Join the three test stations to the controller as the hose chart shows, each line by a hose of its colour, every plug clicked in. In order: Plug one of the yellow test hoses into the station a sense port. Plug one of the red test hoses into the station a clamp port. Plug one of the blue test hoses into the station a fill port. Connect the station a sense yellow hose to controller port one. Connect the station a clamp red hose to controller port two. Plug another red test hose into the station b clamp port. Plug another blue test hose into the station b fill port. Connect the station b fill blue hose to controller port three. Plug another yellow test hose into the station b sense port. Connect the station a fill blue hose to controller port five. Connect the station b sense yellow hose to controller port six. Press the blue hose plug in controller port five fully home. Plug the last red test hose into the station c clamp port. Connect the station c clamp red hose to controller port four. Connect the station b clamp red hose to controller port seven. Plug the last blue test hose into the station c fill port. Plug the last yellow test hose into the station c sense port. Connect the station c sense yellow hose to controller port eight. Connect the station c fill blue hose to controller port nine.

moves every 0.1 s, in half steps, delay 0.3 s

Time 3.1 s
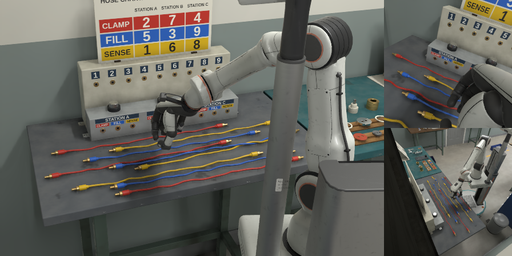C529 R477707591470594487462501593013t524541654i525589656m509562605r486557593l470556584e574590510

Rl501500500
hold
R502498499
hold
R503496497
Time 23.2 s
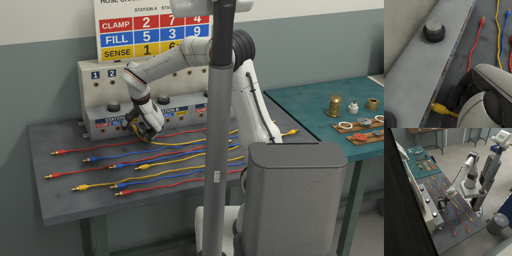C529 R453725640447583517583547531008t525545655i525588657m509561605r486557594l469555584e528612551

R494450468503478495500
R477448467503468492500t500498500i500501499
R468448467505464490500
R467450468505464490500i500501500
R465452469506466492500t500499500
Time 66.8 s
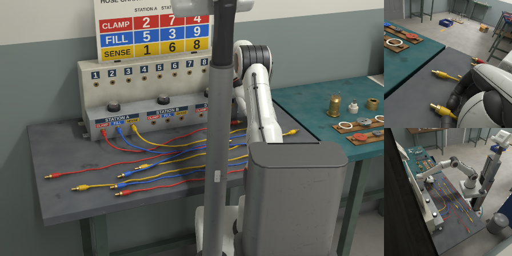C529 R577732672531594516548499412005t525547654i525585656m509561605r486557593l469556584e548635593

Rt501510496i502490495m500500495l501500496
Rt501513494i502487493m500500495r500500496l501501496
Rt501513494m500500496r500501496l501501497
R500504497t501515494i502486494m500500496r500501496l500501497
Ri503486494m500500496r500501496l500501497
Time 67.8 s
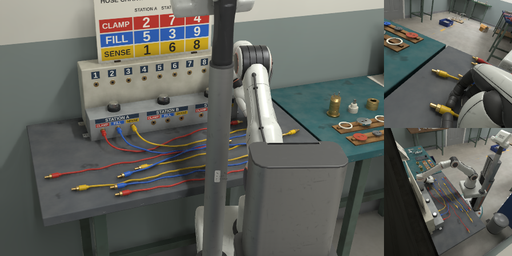C529 R577732672531594516547500412000t525552652i527582655m509561592r486558582l470558574e548636594

R502474499t502514494m500501499r500502499
R492458494501496502500t502510496i500489495m500501499r499502499
R478446484504492502500t502506498i500493497m500501498r499502498l500501499
R458440473505488503500t502505498i500495497r500501499
R439442463508480506500t502507497i501493496
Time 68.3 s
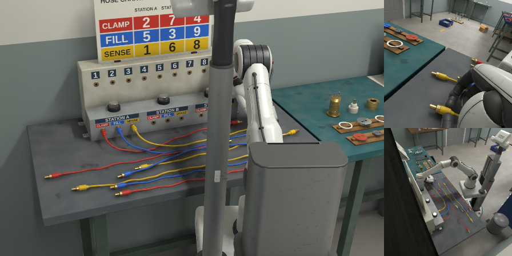C529 R577729672531594516548500412000t524552653i527582655m509564589r486560580l469559572e548635593

R424444455509476508500t502509496i502491495m500500501l501499501
R421444452509476508500t502511495i502490495
R422442454508476509500t502513494i502488494
R425444454508476509500t502514493i502487493
R421450455506474510500t502515493i503486492
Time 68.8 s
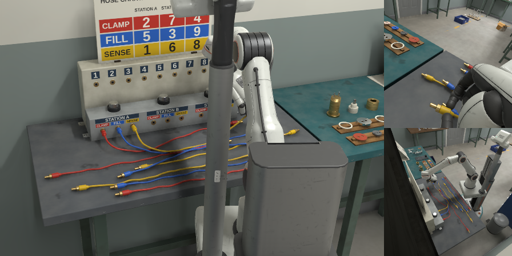C529 R562714664522593528562509422001t525551654i526582655m509565588r486562579l469560572e545620577

R415458457506476510500t502516493i503484492
R412468463506476510500
R410478464505476512500
R407484464505474512500
R406486465505474512500
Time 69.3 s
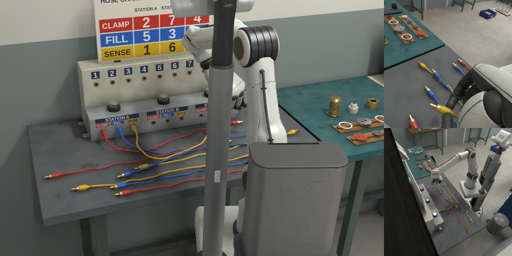C529 R539701653507592539577520439000t524552653i526581655m509565589r486562579l469559572e544609555

R406486465505474514500
R410486467505476514500
R407484467503474513500
R407486470502474514500
R406486468502474514500
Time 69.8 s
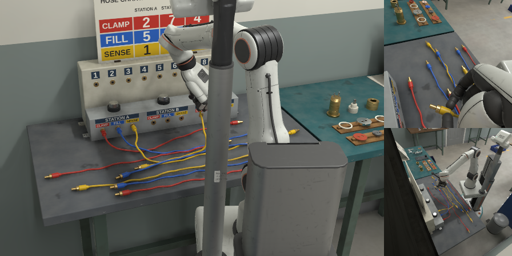C529 R512697644488589543587531461000t524552654i526581656m509565589r486562579l469559572e544606544

R407486470502474514500
R406484468503472516500
R407484470502474517500
R407484470500474516500
R406486471499472514500
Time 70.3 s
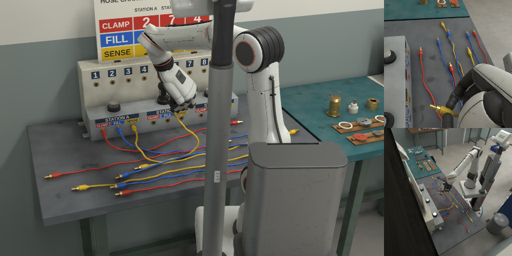C529 R485694636469586540590541482000t524552654i526581656m509565589r486562579l469559572e544605538

R405488477499472514500
R407488488500474516500
R408490504498474515500
R406490521498474515500
R406494535498474515500
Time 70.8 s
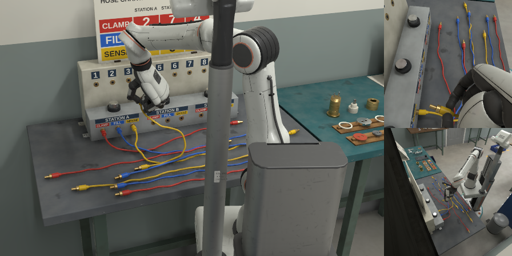C529 R458690628450581530586551504000t524552654i526581656m509565589r486562579l469559572e541605538

R408496538498474515500
R425498542498478513500
R447500546498486510500
R469502543501494507500
R485504534
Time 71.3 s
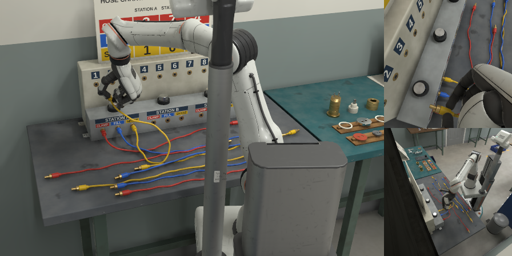C529 R432689633436575515577561521000t524552654i526581656m509565589r486562579l469559572e529610546

R496502522t504516492i503485492
R502500511t504514493i503487493
Rt503510496i502491496m500500499
Rt503506498i501494497l500501500
Rt502507498
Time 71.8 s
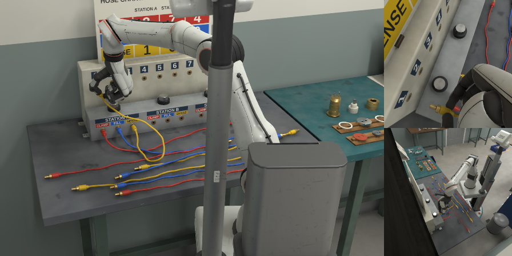C529 R424690642433573511574563524000t524552654i526581656m509565589r486562579l469559572e522615554

Rt502507497l501500500
Rm500500501
hold
R502498499
R498498510
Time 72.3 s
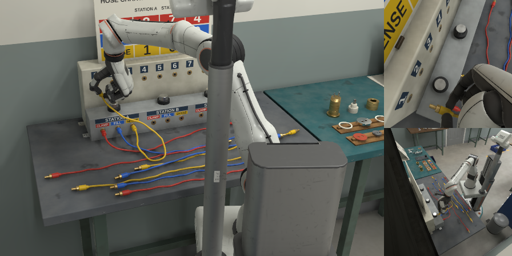C529 R425690642433573512573564524001t525551654i526582656m509565588r486562579l469560572e522615554

R493496522498500501500
R489496533
R488496535t502508496i501492496
R492496528
R496496517t502508497i501493497
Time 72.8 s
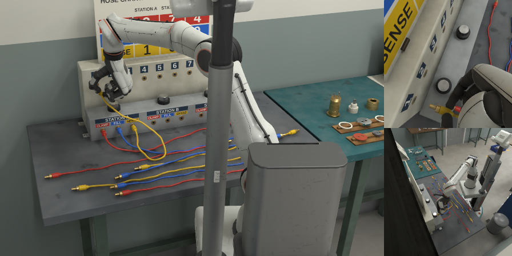C529 R423689645433573511573564524001t525551654i526582656m509565589r486562579l469560572e521617556

R496496511
R498498510t502507497
R498496510
R498496507
R500498503
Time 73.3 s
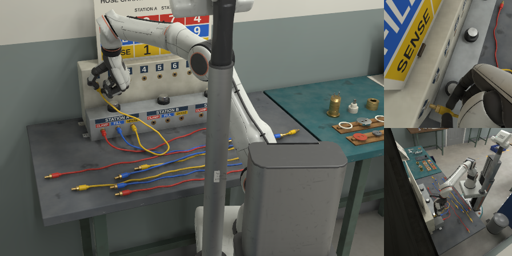C529 R421689651433573511573564524000t525551654i526582656m509565589r486562579l469560572e517621561

hold
hold
Rt502509496i502491495
Rt502507497i501493496
R500498503500498500500i501492496
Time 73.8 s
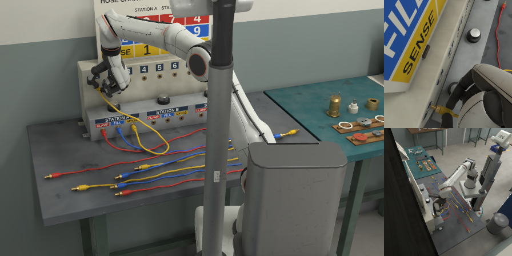C529 R420689653432573511573564524000t525551654i526582656m509565589r486562579l469560572e516622563

R498496510503496500500t502508497
R495496515504496502500t502509497i502491496
R492494521t503511496i502489494
R490494519t503512495i503487493
R490494519t504514494i503485492
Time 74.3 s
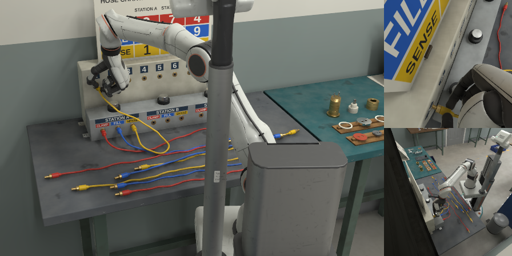C529 R420689654432573511573564526000t525552654i526582656m509565589r486562579l469560572e515623563

R490492516t502516492i503484491
R492494515t503517491i503482490
hold
hold
hold
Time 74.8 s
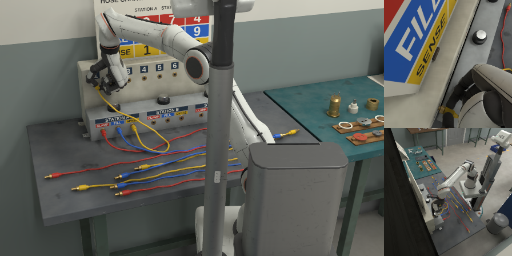C529 R418688657432572511572564526000t523554653i525583656m509565589r486562579l469560572e514625565

R500498503
R505500496500500500500t503512494i503486493
R505500496t501504498i501495498
Rt499500500i500501500
Rt499499500i499502500
Rt500498500i500502500
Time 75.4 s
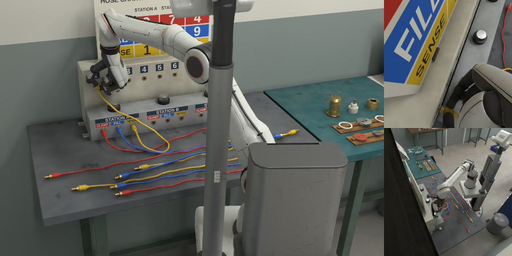C529 R418689657432572512572564526000t523554653i526582656m509565589r486562579l469560572e514624565

Rt500498500i500502500
Rt500496500i499504500
hold
Rt500497500i500501500m500500501r500500501l500500501
Rt501498500m500498507r500499502l500499502
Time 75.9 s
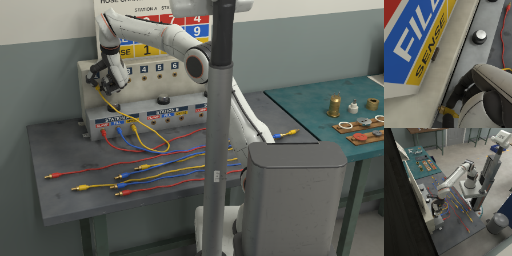C529 R418689657432572511572564526003t523551653i525586656m509565589r486562579l469560572e514625565

R503496497t501498501m500499508r500497509l501497507
R506500489m500500508r500498505l501497509
R510502478t501499501m499500508r500498509l500499506
R512502474m500500503r500498507l500501504
R511502477502498499500m500500503l501500502
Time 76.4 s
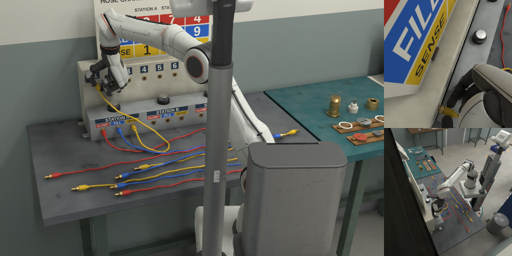C529 R419689656432572511572564526007t523547654i525587656m509563596r486559585l469557577e514625565

R508502485m500500503r500500503l501500502
Rl501499501
Rl500499501
Rt500503500i500498500m500499502l501499502
Rt500505500i500496500
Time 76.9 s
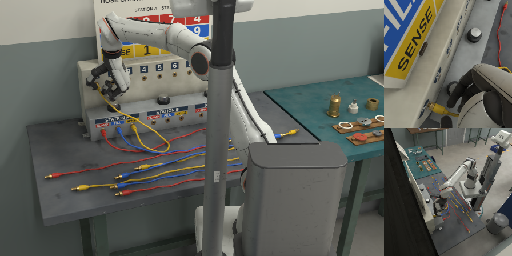C529 R421690652432572511572564527008t524546655i525588656m509563603r486557593l469557583e517621561

Ri500496500
Rt500503500i500495500
Rt500503500i500495500
Ri500495500
Rt500503500i500495500
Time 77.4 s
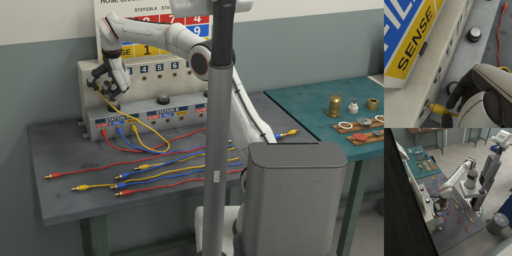C529 R421690652432573511572564527001t524550655i525584656m509562605r486557594l470556585e517621561

Rt500498500i500495500
Ri500495500
Rt501504498i501497498l500500499
Rt501510496i501493495m500500496r500500496l500500497
Rt502511496i502492495m500499495l501500496
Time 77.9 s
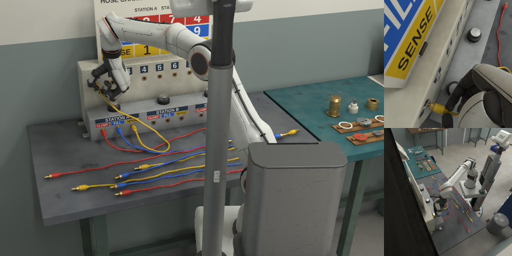C529 R421690652432573511572564527000t524551655i526578657m509562605r486557594l470556585e517621561

R502496499t501510496m500500495r500500496l501501496
R498496507501500502500m500500495r500500496l501501496
R492494515t501510496i501491495m500500495r499500496
R492494521t502511495i502489494m500500496r499501496l500501497
R490494525t503513494i502487493m500500496r500501496l500501497
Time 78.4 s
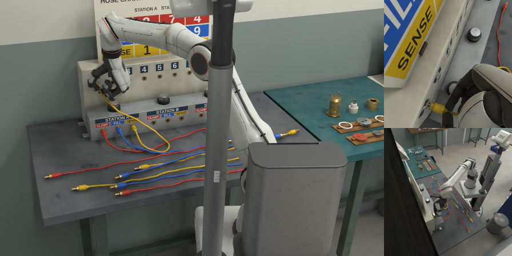C529 R420690651432573511572564527000t524554654i527577657m509561600r486557589l470556580e517621561

Rt504514493i503485492m500500496r500501496l500501497
Rt504516493i503483491m500500496r500501496l500501497
Rt505517492i504482490m500501497l500501497
R495494515m500502498r499502498
Rm500502498r499502498l500501499
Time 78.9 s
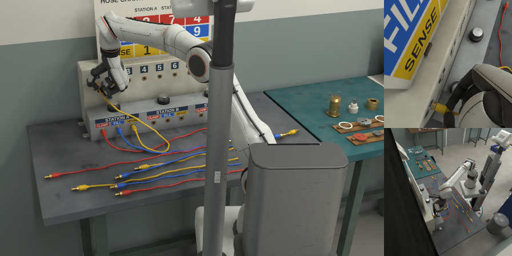C529 R419690653432572512572564526000t522555653i526578656m509562593r486558583l470558575e515623563

hold
R499496508
R509498495
R511500488
hold
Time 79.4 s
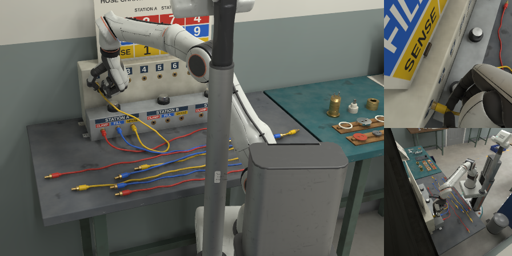C529 R419690653432572512572564526000t522556653i526578656m509564589r485560580l469560572e515623563

R505498496
R501496502
R500496503
R500496503
hold
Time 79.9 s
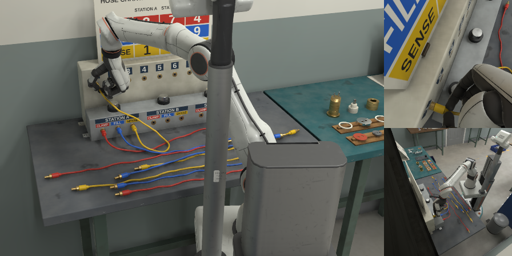C529 R420690653432572511572564527000t523555653i526577656m509564589r485560580l469560572e517621561

R503498497
Rt504515493i503485491m500500501r500501500l501499501
Rt503506497i501495496m500500503r500499502l501498505
Rt502495500i499506499m500499509r500498507l501497509
Rt501491501i498510500m500496512r500497512l501497509
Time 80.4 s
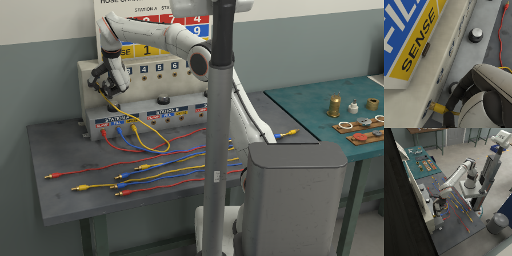C529 R420690653432572512572564527000t523555653i526577656m509564589r485560580l469560572e517621562

Rt501490502i498510501m499498511
Rt500494501m499500507r500499506l501499503
Rt500498500i499501500l501500502
Rm500501502
Rt500501500r500500501l500500501
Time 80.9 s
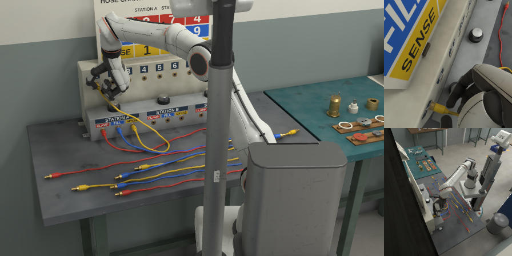C529 R420690653432572511572564527007t525546655i525588657m509561603r486557592l470556583e517621562

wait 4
R503496497
hold
hold
R503498497
hold
R505496496
R512488492
R522480486t500499500i499500500
R541476477500500497500i499500500
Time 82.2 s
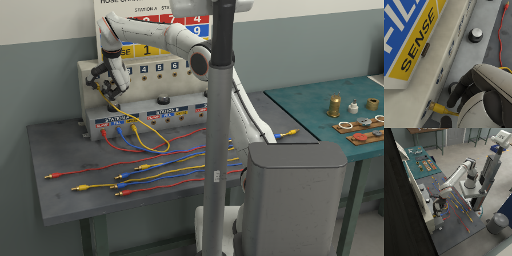C529 R420690653432572511572564527008t525546655i525588657m509562605r486557594l469555585e517621561

R557474471502500496500i500501500
R576480465502498490500t500499500
R589490465504498486500t500499500i500501500
R596496464504500483500t500499500
R596496464504500483500t500498500i500501500
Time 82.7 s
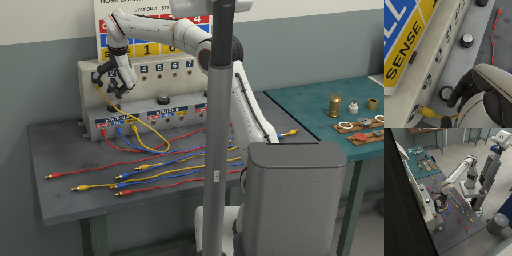C529 R428686648433573512573563528009t524545655i525589657m509562605r486557594l469555585e523615556

R599498467503500482500
R595504475503500482500t500499500
R591516495503500482500
R587526517503500482500
R587534533503500482500
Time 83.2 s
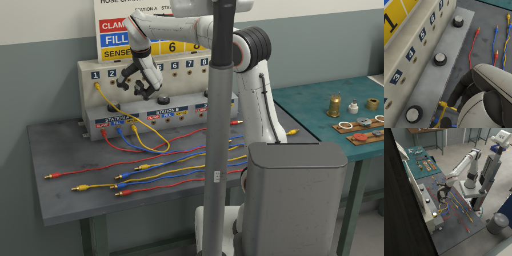C529 R454685639442580514580552531012t524543655i525590657m509562605r486557594l469555585e538607543

R588538537503500482500
R587538538504500483500
R588538540505502482500
R588538540505502482500
R585538540504502483500
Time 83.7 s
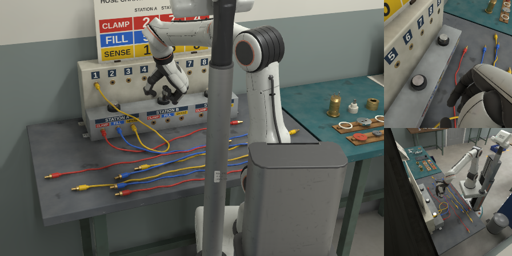C529 R478692644454587516586539533012t524543655i525590657m509562606r486557594l469555585e544605540

R585538540504500483500
R585538540505500482500
R587538538507502483500
R587538538507502483500
R588540540505502482500
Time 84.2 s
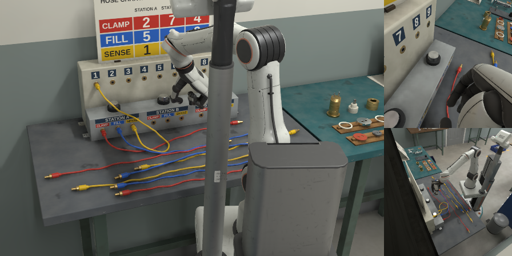C529 R501703655467592519590525535012t524543655i525590657m509562606r486557594l469555585e545606543

R585540540505502482500
R585538540507502483500
R581536538507502483500
R568530529504500486500
R550522520505500490500
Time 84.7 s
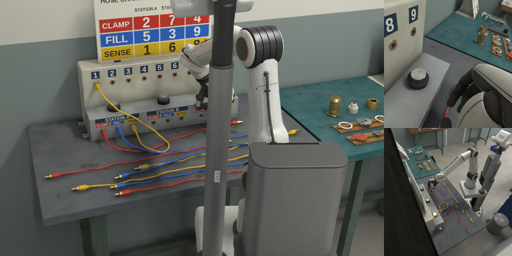C529 R525714666481595523593510536012t524543655i525590657m509562606r486557594l469555585e546607549

R528512510505502493500
hold
hold
hold
R500498500500500500500
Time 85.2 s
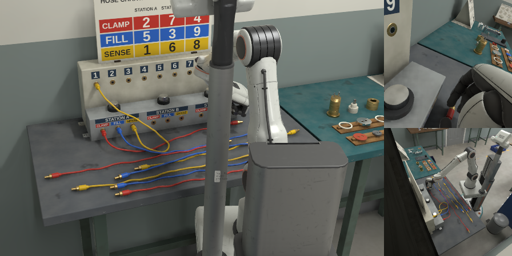C529 R540721673490596526593500536012t524543655i525590657m509562606r486557594l469555585e546609556

hold
R500508503
R497526508
R495538512
R496540511
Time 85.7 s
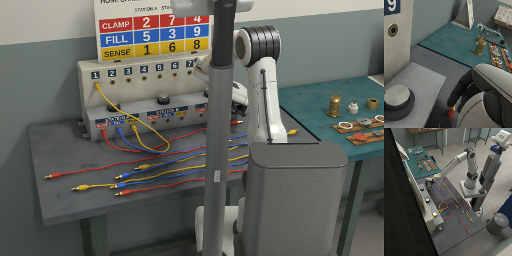C529 R540721674491596526594499535012t524543655i525590657m509562606r486557594l469555585e546609556

R500536503
R503526495
R507514481
R514504467
R517500456
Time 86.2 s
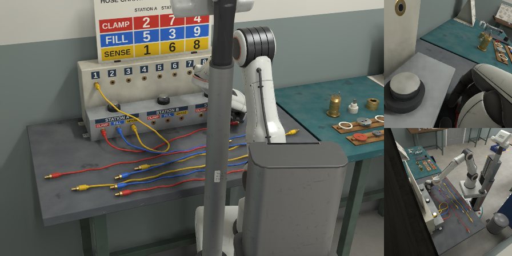C529 R539731676491596526594499535012t524543655i525590657m509562606r486557594l469555585e543612562

R517498453
R514482464i499501500
R507458486
R502452499500508500500
R499466498498520501500
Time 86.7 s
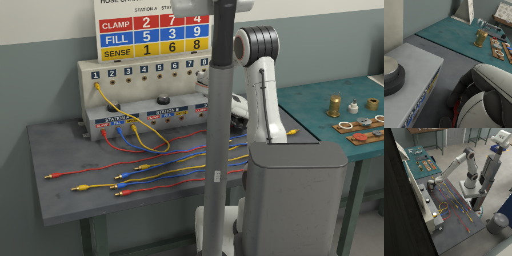C529 R542732668491596527594499535012t525543654i525590657m509562606r486557594l469555585e545610557

R499484498497528500500
R500494497499534498500i500499500
R500498497500536500500
R499498496500536500500
R500498494500536500500i500501500
